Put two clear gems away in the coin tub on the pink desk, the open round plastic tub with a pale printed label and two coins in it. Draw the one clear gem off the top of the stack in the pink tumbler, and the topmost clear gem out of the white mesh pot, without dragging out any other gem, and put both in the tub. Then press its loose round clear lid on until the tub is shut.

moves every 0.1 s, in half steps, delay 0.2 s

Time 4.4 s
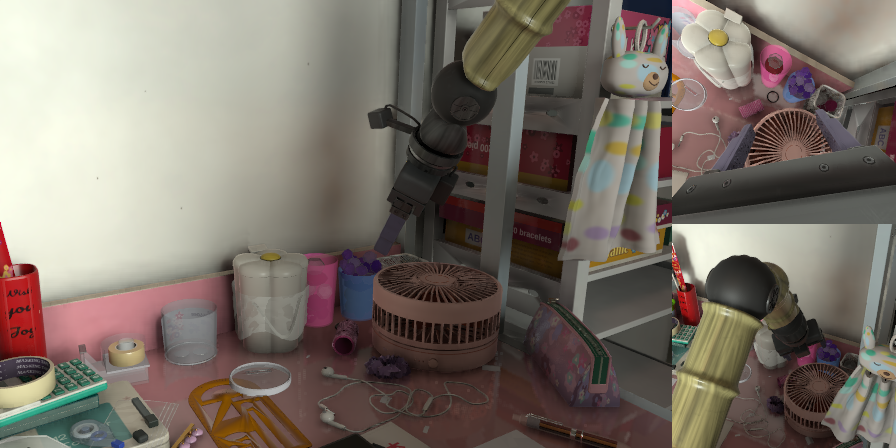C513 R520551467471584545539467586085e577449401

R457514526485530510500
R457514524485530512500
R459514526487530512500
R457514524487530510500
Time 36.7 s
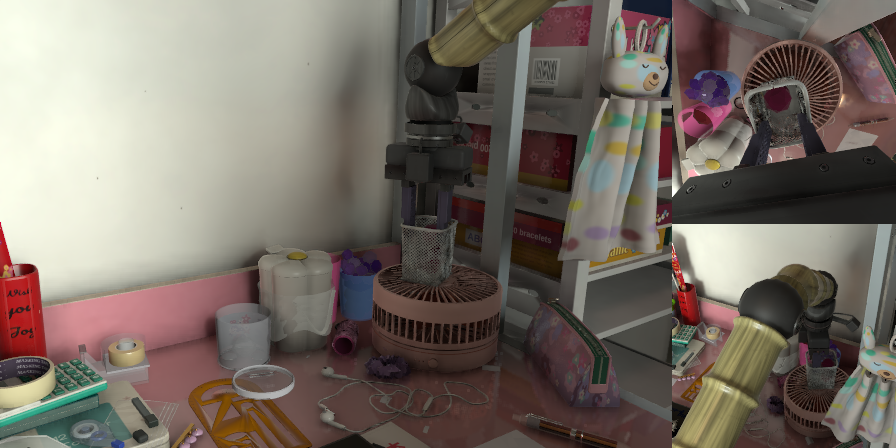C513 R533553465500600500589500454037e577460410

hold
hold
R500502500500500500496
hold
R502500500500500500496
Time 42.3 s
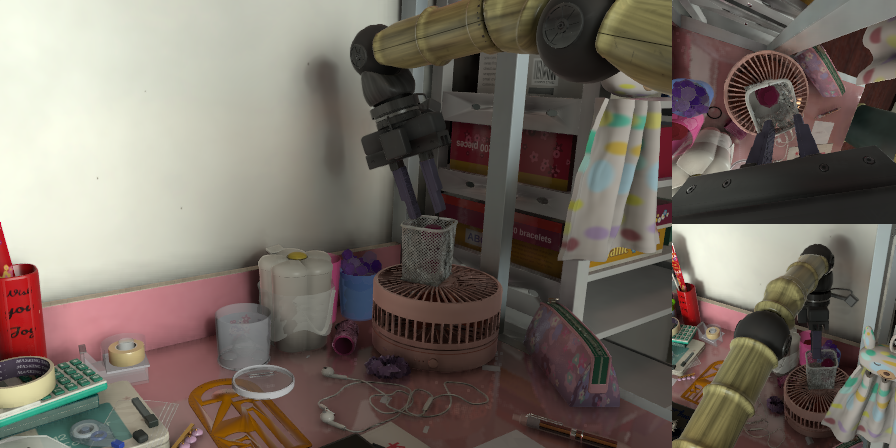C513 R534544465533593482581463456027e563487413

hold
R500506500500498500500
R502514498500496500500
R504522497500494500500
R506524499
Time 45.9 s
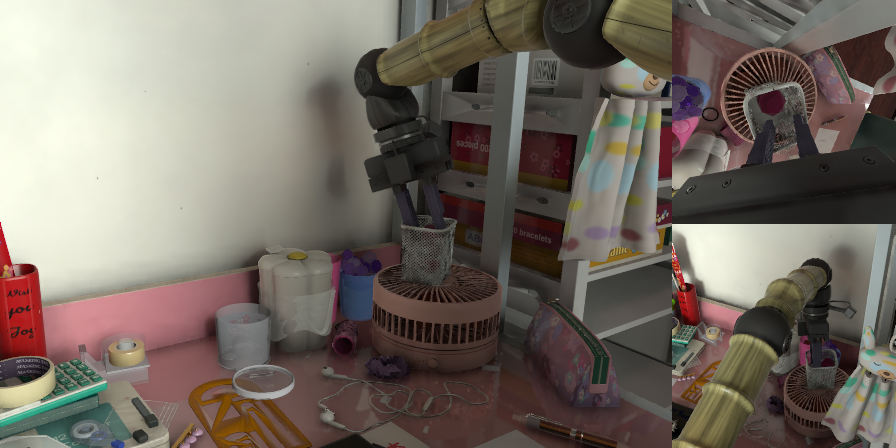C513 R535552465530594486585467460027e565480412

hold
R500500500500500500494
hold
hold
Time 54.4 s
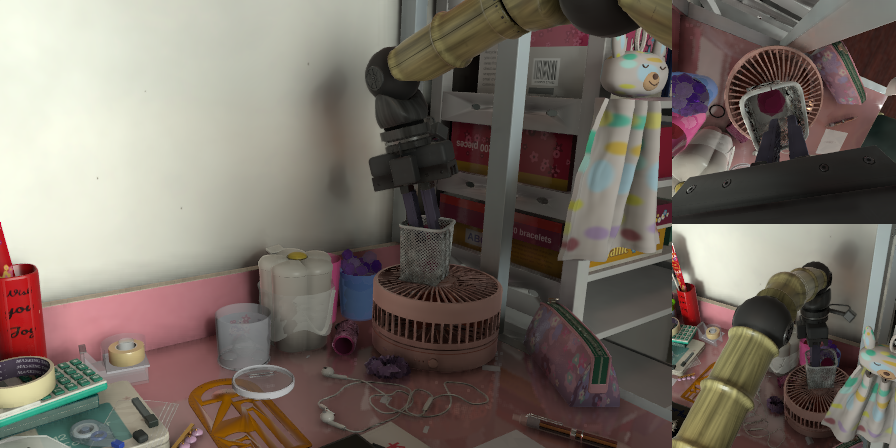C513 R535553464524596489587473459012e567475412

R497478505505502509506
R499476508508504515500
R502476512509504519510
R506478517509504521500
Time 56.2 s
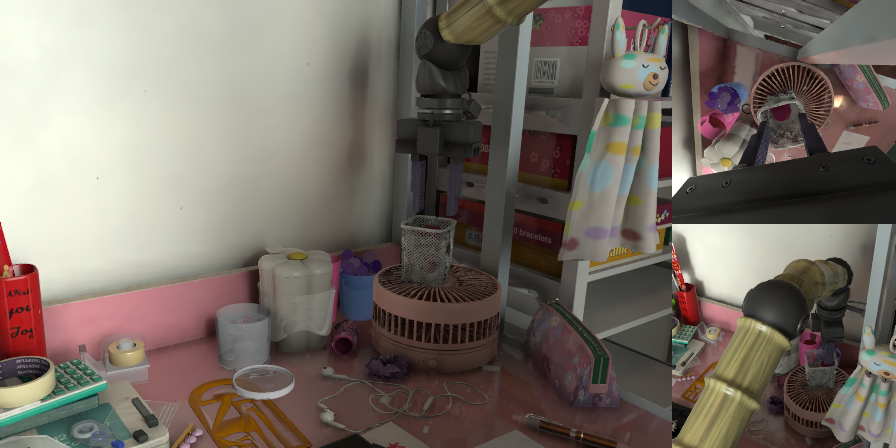C513 R536545472501600499589499455056e577462412

R496512501497500490500
R498518500495500491500
R498522500495500493500
R502522500497500494500
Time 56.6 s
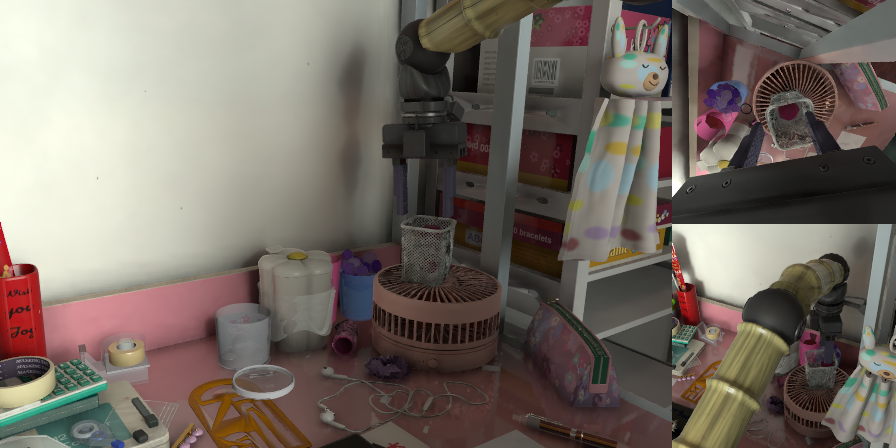C513 R534547472508600496590492457058e573470413

R504520497
R502518498
R502514500
R500510500
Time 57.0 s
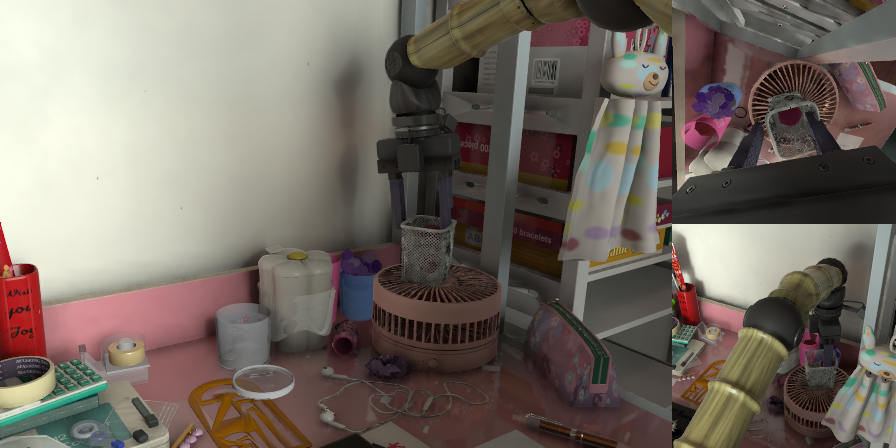C513 R534552472511599494589488457058e572473414

R498506500
R496502501
R492500503
R490500503
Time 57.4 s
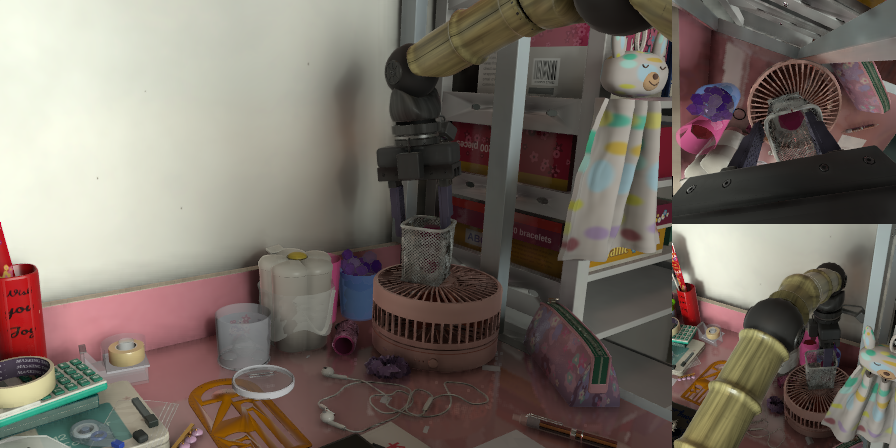C513 R534554472511599494589488457058e571475414

R490500503
R494500503
hold
hold
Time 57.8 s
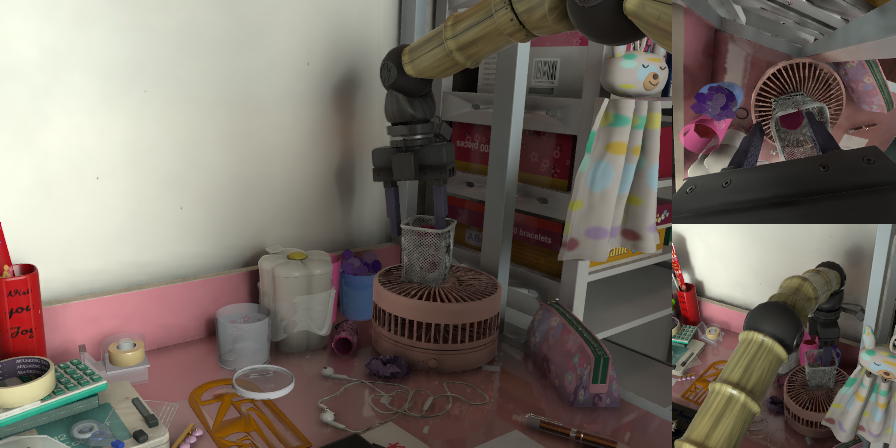C513 R532554473511599494589488457058e570477415

hold
hold
hold
R502498500
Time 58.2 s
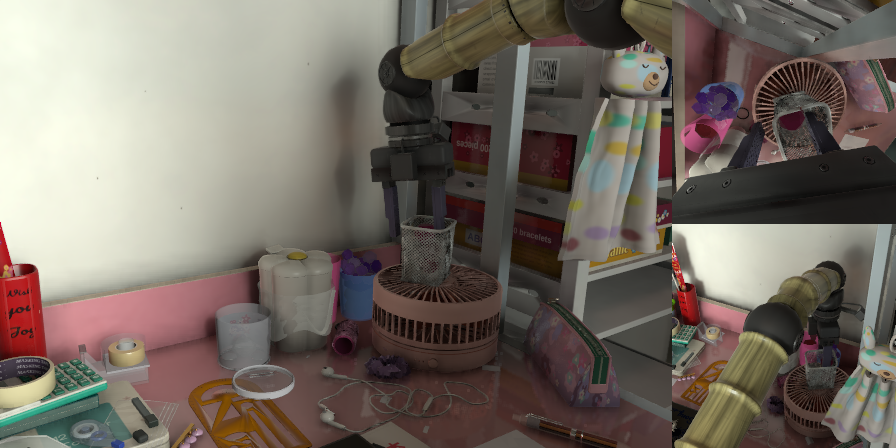C513 R532554473511599494589488457058e570477415

hold
hold
hold
R502500498
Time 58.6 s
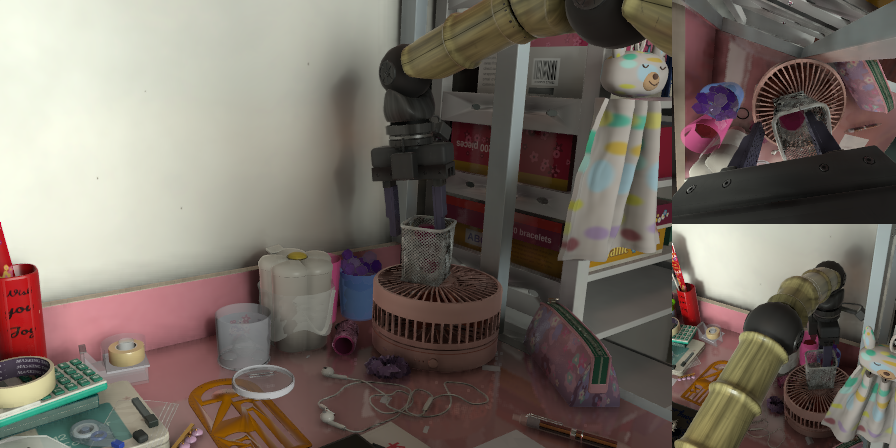C513 R532554473511599495589488457058e570477415

R505500495
R507500495
R508500497
R508498497
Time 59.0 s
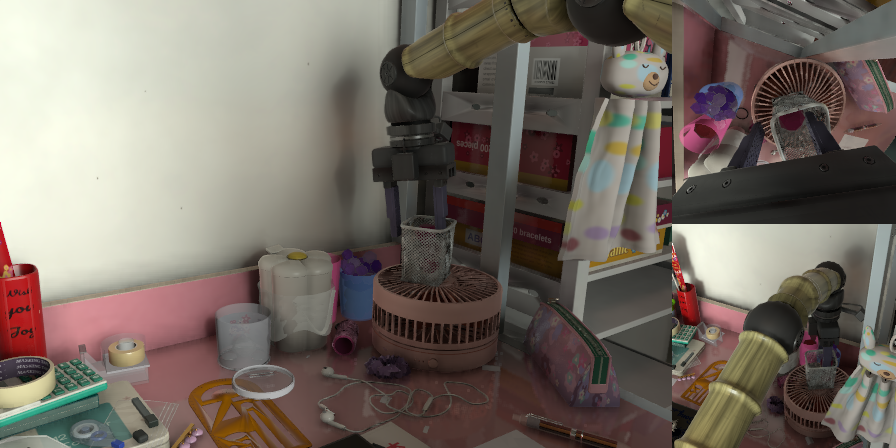C513 R533554473511599494589488457058e571475415

R506496497
R504492497
R500486500
R498478500500500502500
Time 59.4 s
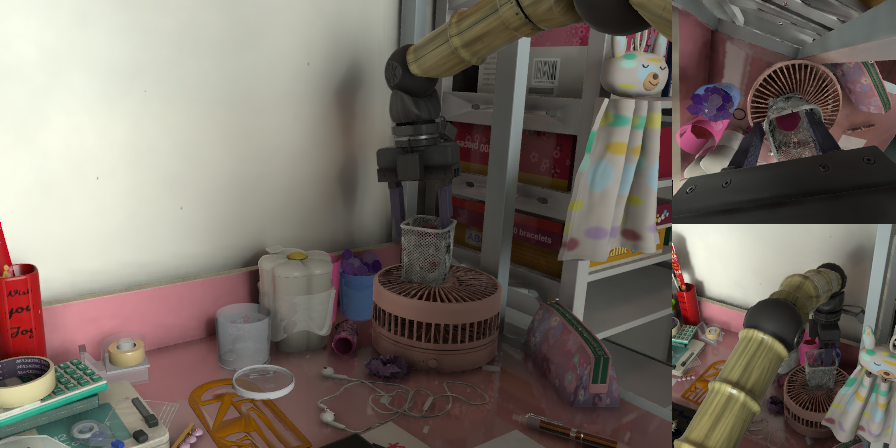C513 R534553472511599495589488457058e572473414

R498472498503500504500
R500468498503498506500
R499470496501496506500
R501480494499492506500
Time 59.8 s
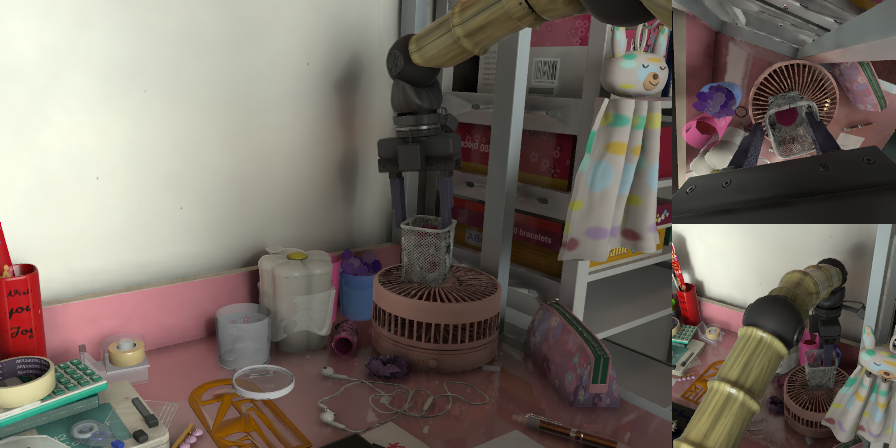C513 R534549472510599495589489457058e572471413

R505490489497488505500
R507496489495488505500
R509498489494488503496
R507502491496492503500
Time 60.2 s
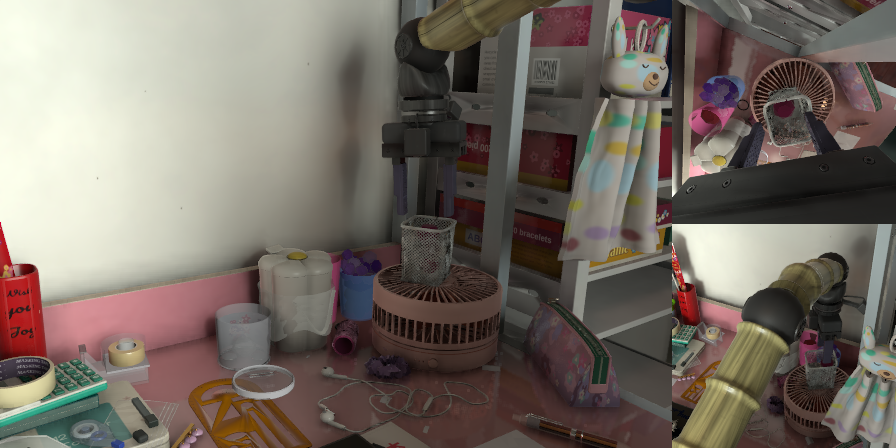C513 R534545471505600495593493463058e576465413

R505502493498496502496
R502504498
R500504500498500500496
hold
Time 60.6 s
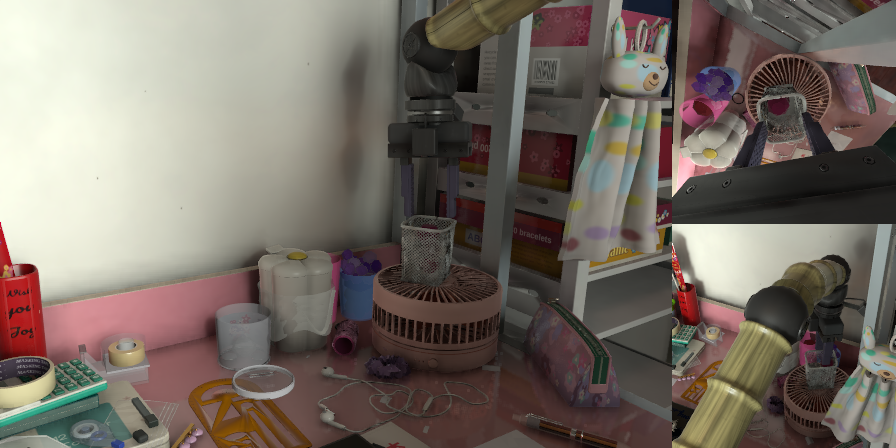C513 R535545469504600493595494468050e577464413

R500500500500500500496
hold
R502498500500500500496
hold
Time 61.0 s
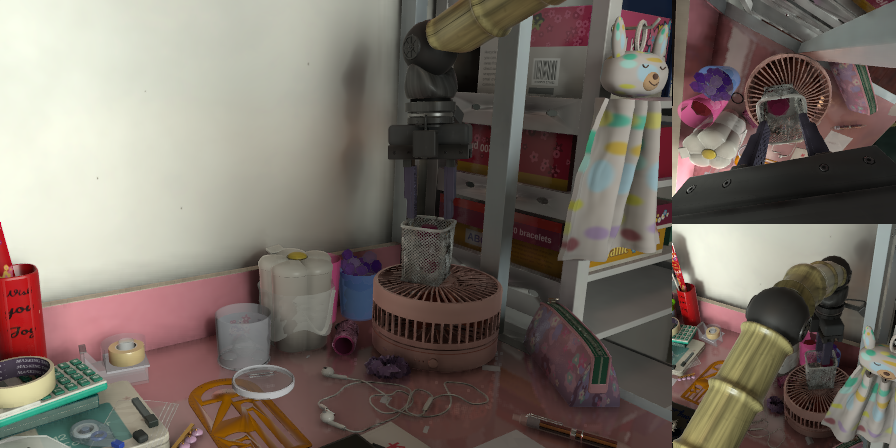C513 R535546469504600492595494468042e577465413

R500500500500500500496
hold
hold
R499500496500484500496
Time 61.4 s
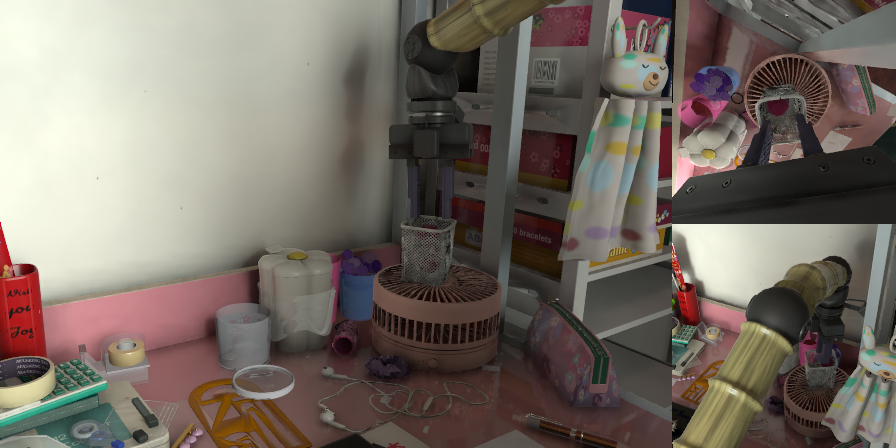C513 R536546469504600492595494468034e577465413

R497502494498470500500
R497506492498466500500
R497514494496468501500
R499518494498476500500
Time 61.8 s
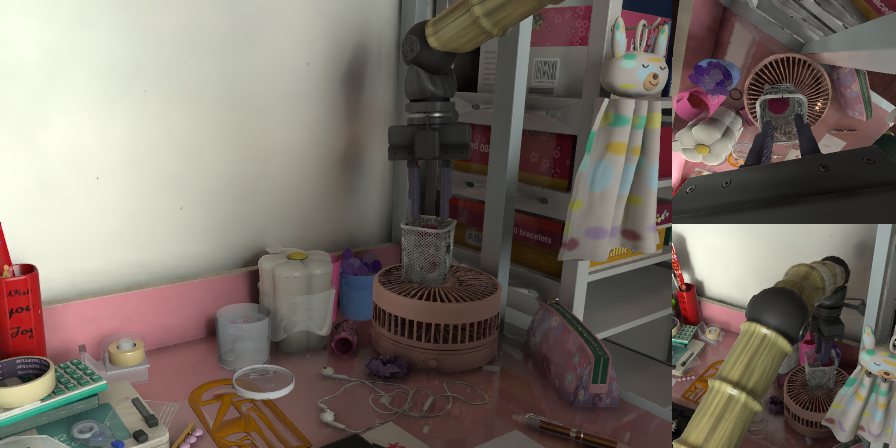C513 R535546468505600492598494482030e577465413

R501520496498484502500
R501516496
R502516498500498500500
R500512500
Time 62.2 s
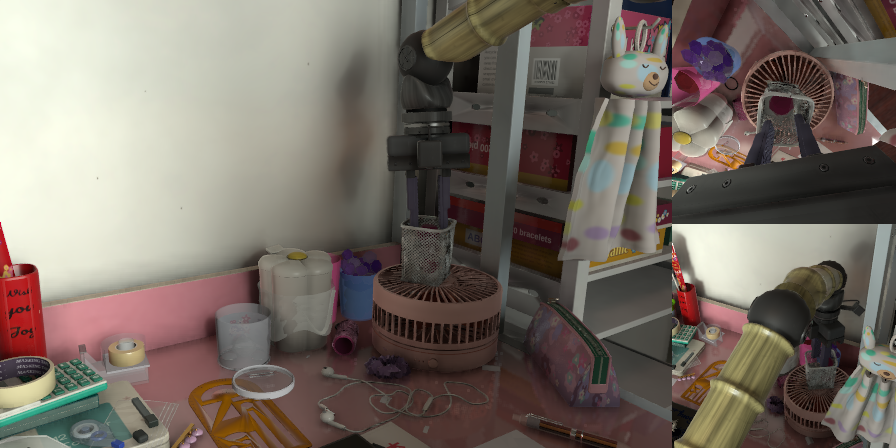C513 R535550467505599491600494498030e577466414

R500510500500496500500
R502506500500486502500
R502504498498478502500
R500500498498472502500
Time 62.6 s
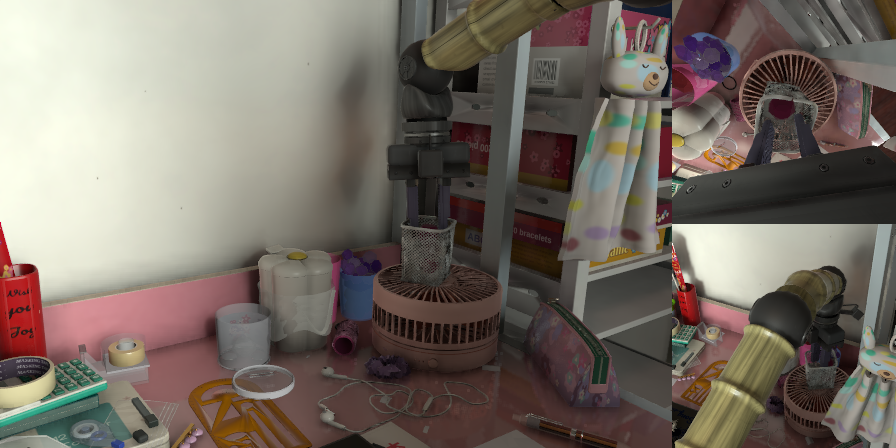C513 R535553467506599491600494500030e577467415

R502502498498468502500
R502502498499468504500
R502500498499468504500
R501500496499472504500
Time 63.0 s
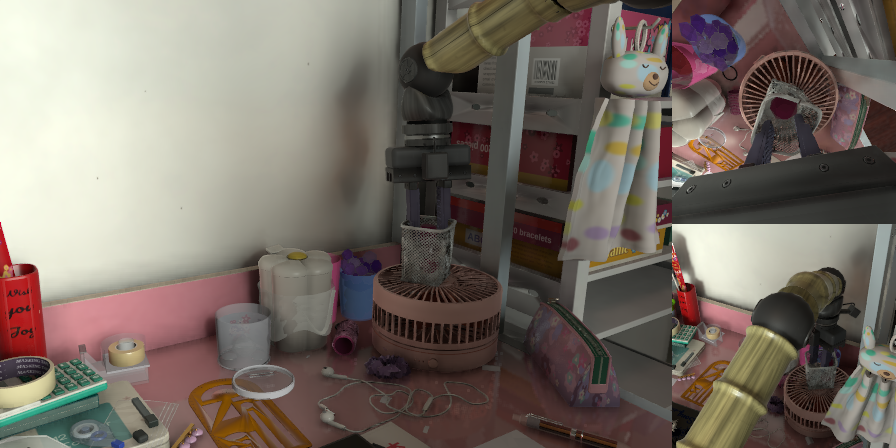C513 R535554467506599492597496522030e579467415

R501500496499476504500
R501502496498484502500
R499504496500490502500
hold
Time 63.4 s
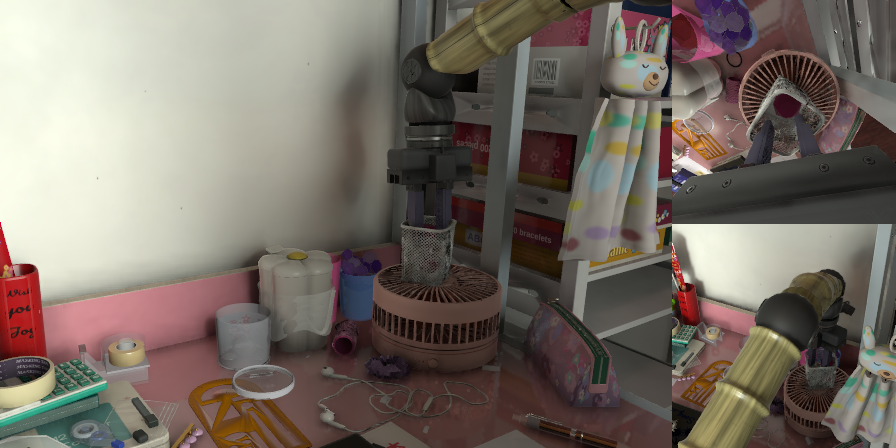C513 R535554466504600492591499541029e580467416

R500502498
hold
hold
hold
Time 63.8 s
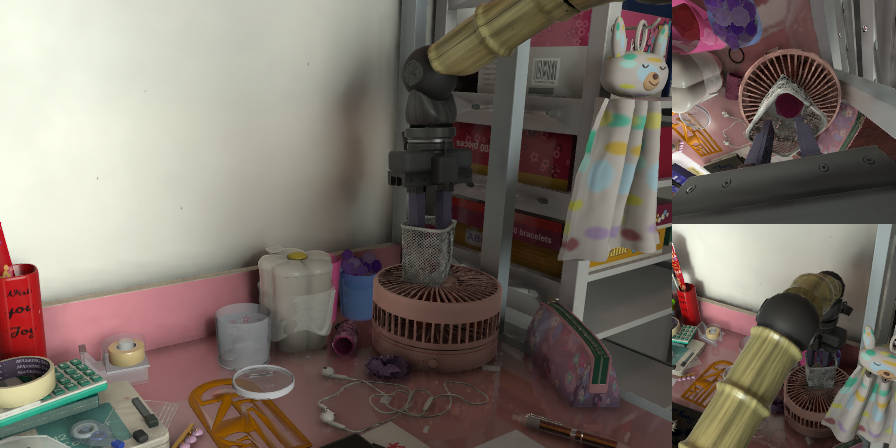C513 R535555466504600492590500543029e581466416

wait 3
R502500498
R501500496
hold
hold
R500500500498500500497
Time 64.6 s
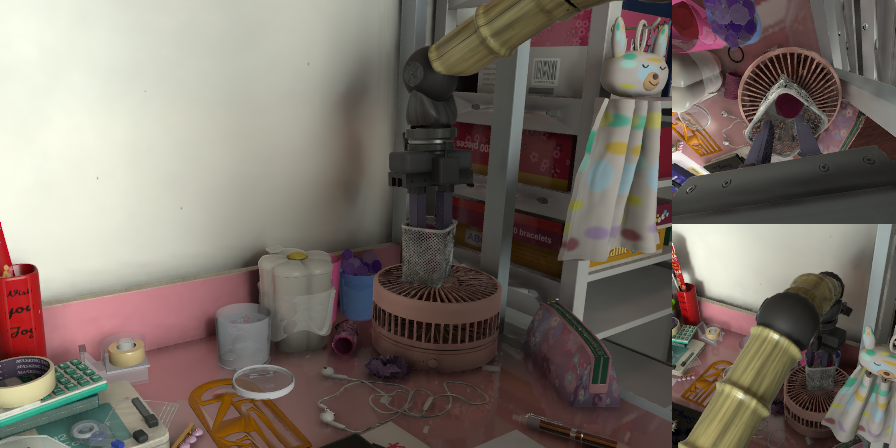C513 R536555465504600492590500543029e581466416

hold
R500500500500500500497
hold
hold
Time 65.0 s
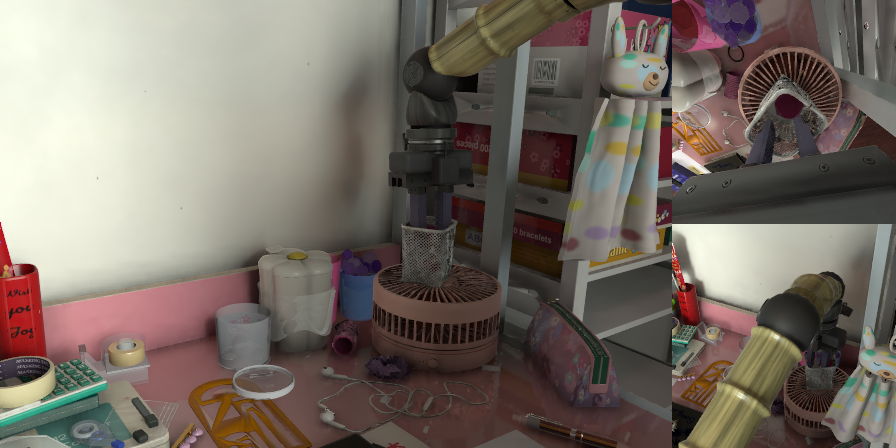C513 R536555465504600491590500543027e581466416

R500500500500500500497
hold
R500502500500500500497
hold
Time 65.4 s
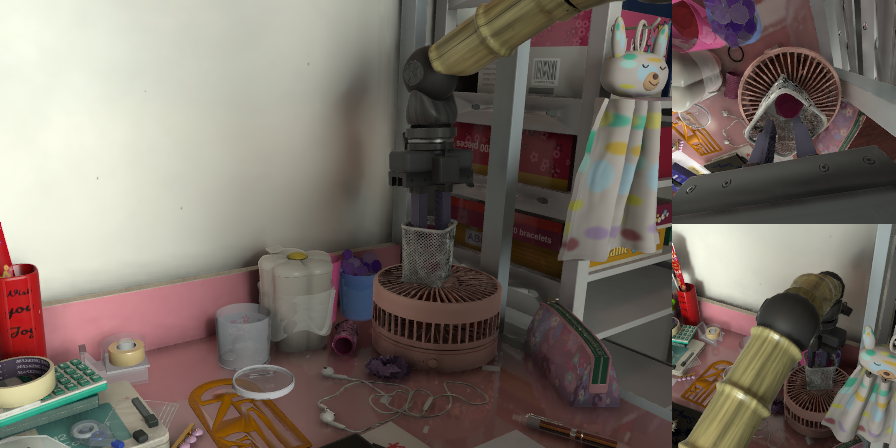C513 R536555465504600492590500543024e581466416

hold
R500500498500500500497
R500498498
R500498500
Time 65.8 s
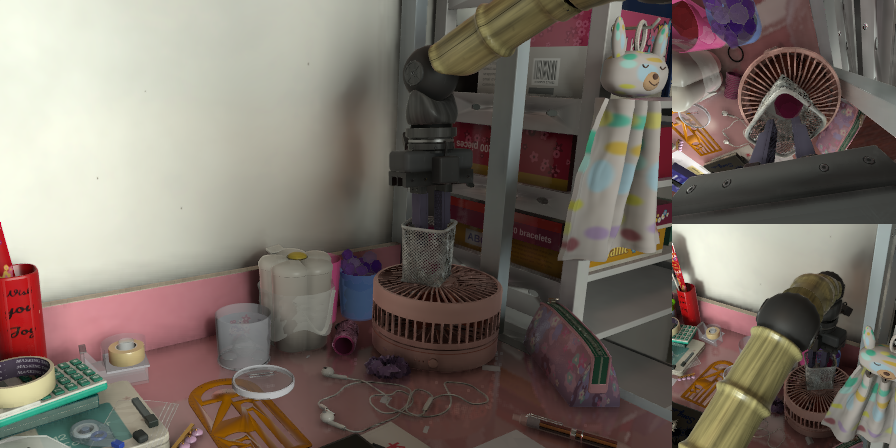C513 R536554465504600492590500543019e581466416

hold
R500498500
hold
R500496500500506500500
R500494500502514498500
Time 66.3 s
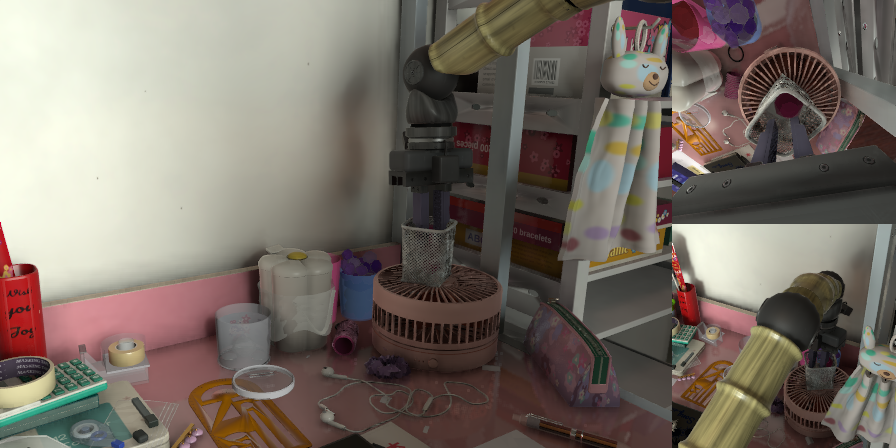C513 R536554465504600492590500543019e581466416

R500488500503524495500
R498482500503532495500
R499476504503536495500
R499474504503538495500
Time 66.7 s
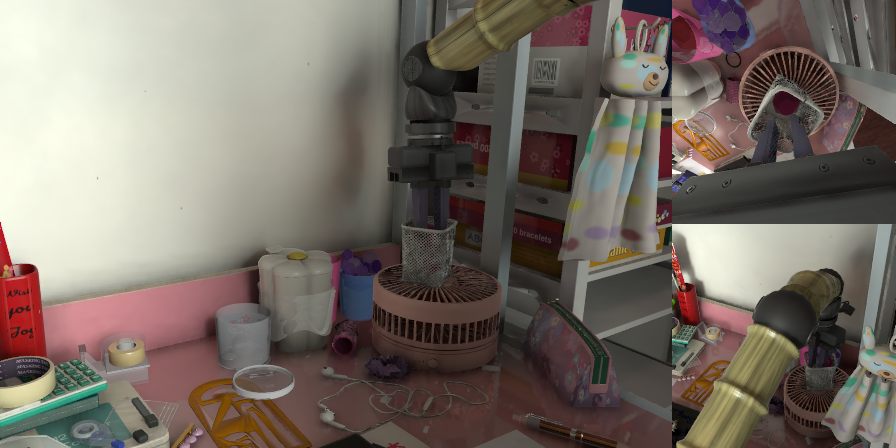C513 R535552465505600492596497528019e579464414

R499474506503538495500
R499476510503536495500
R500480512505536495500
R500488512505536495539
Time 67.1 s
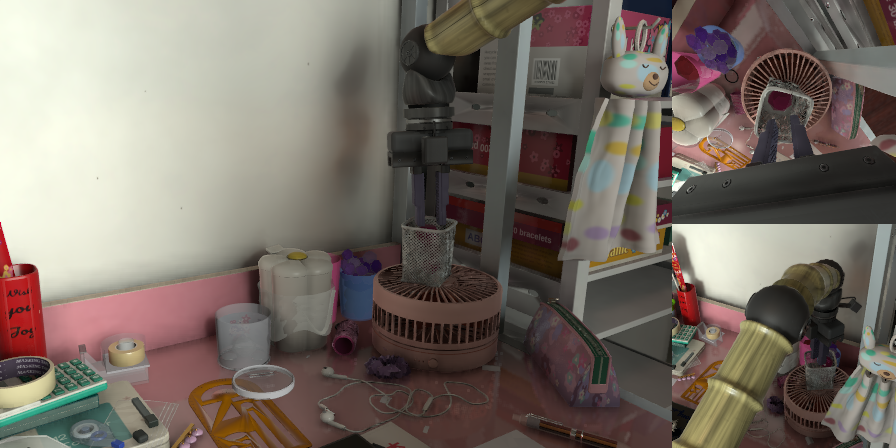C513 R535546467506600493600494500019e577463412

R498492514506536497500
R498496516506538497500
R498498516503532495500
R496502515503526495500
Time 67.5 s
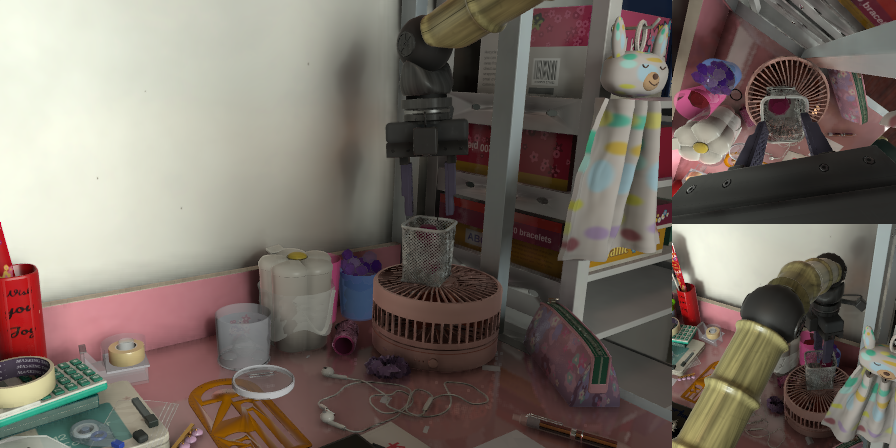C513 R535545469507600495597492476056e576464412

R497508510504520497500
R499510506502514498500
R500508502500506498500
hold
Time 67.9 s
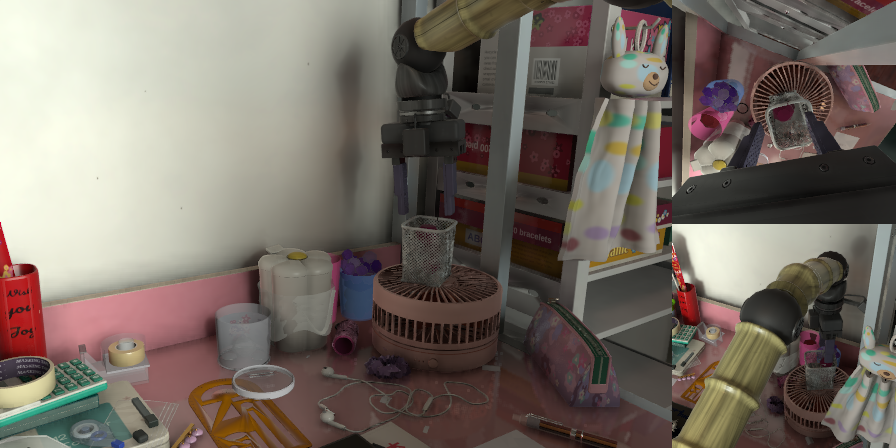C513 R534546472509600496590490457058e573468413

R500500500
R500500500
hold
hold
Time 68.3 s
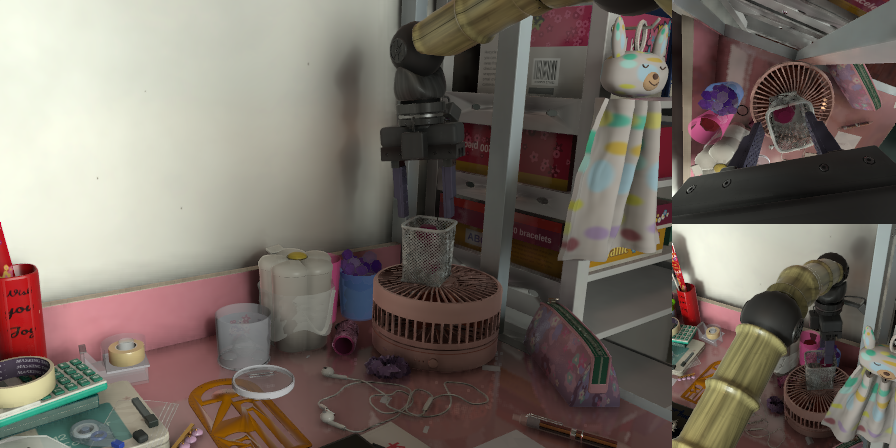C513 R534546472509599495590490457058e572469413

R500498500
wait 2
R498506500500502498500
R498516498499502496500
R498528498497502496500
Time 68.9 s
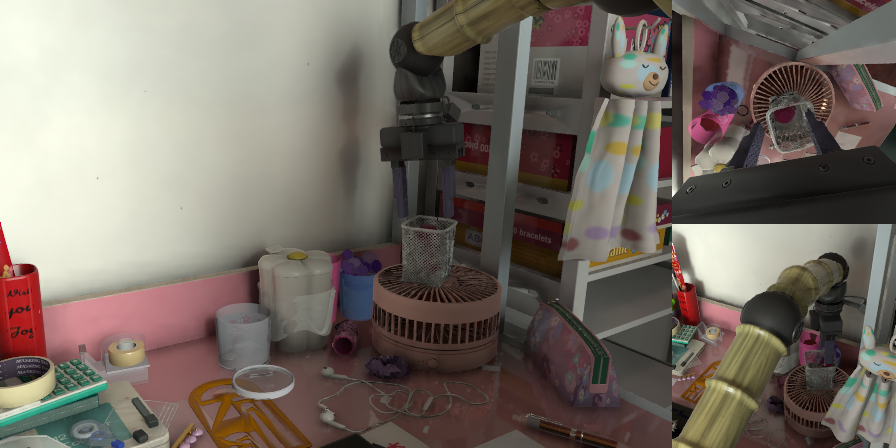C513 R534546473509599495590490457058e572470413

R502536498497500496500
R504540499
R502538500500500498500
R502534500
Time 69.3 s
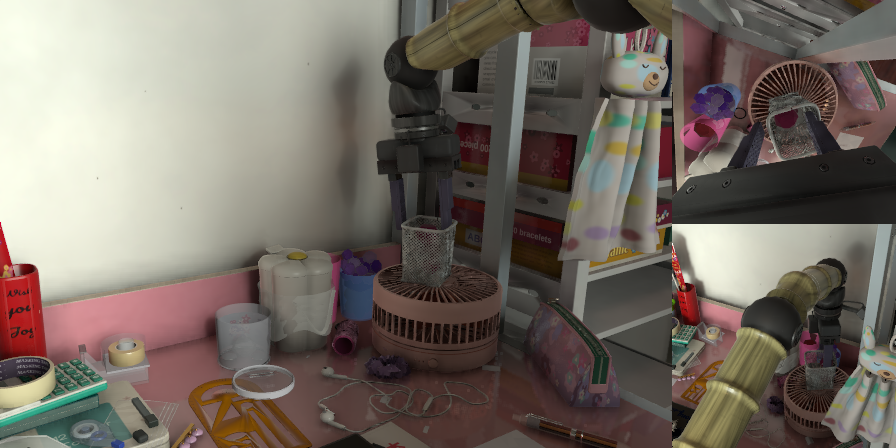C513 R534553472512599494589486456058e570475414

R500532500
R502530498
R500526500500500502500
R500518500
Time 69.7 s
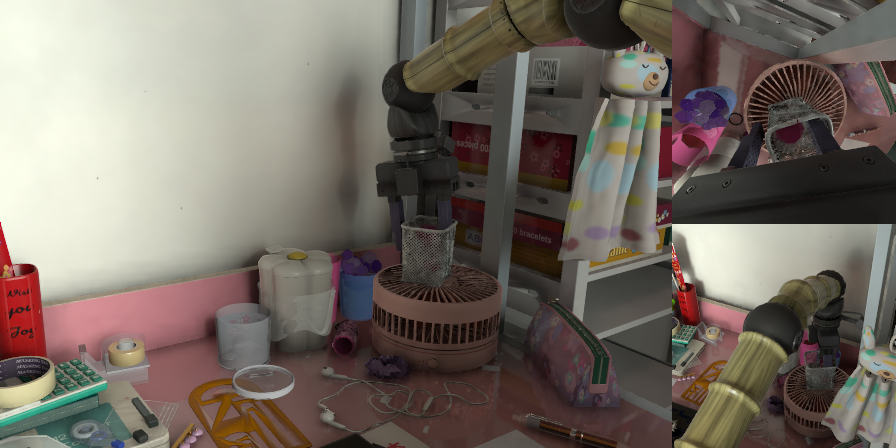C513 R534561472513599494589486456058e569479415

R500514500503500504500
R500510500503500506500
R498504500503500506500
R496500501503500508500
